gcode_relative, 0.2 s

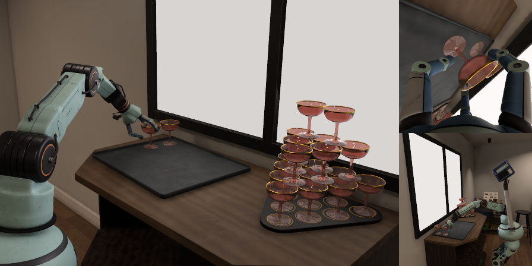R 651 414 89, 63 -10 -77, 76 -12 64, 79, tips 0 -32 147, 48 27 148, -48 26 148. Base. Camera -387 -978 581, 67 68 -28, 72 -70 2

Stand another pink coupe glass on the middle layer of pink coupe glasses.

G91 G1 X-2.2 Y-4.6 Z19.9 A0.0 B0.0 C0.0 S64.6
